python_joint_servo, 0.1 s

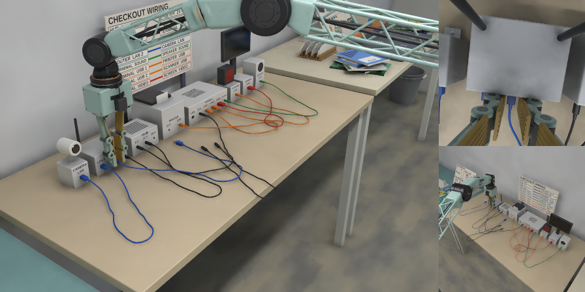R joints -24 75 37 0 68 23, 1024 449 849, -1 0 -100, 1 -100 0, 22. Torso joints 162. Base. Camera -14 1279 1567, 54 -70 -47, -80 -60 -1
arm.servo_j([-0.422, 1.301, 0.651, 0.007, 1.193, 0.405])
arm.gripper.move(0.022)
torso.move(0.162)
base.move(0.000, 0.000, 0.000)

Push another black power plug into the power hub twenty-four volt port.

arm.servo_j([-0.423, 1.289, 0.666, 0.003, 1.192, 0.407])
base.move(0.000, 0.000, -0.001)
